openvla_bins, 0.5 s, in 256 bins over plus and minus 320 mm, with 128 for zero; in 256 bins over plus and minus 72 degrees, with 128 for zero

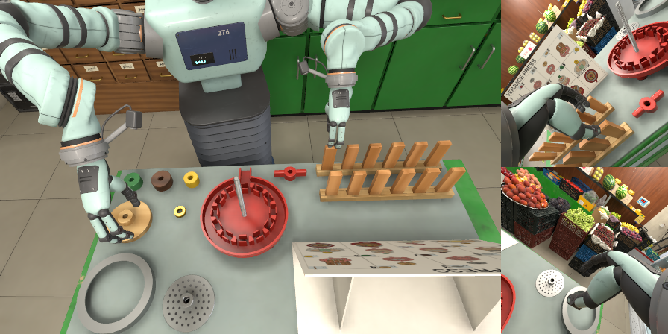R -204 85 491, 28 57 77, -5 81 -58, 46, tips 13 11 105, 20 70 106, 5 70 105. L 191 -73 682, 9 60 80, 1 -80 60, 35, tips 13 -15 105, 20 -63 105, 5 -64 105. Base. Camera 686, -8 -59 -80

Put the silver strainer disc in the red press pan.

147 174 146 127 150 132 144 128 127 128 128 128 128 128 128 128 131 132 136 128 128 129 16 128 123 127 128 131 128 128 131 127 128 128 128
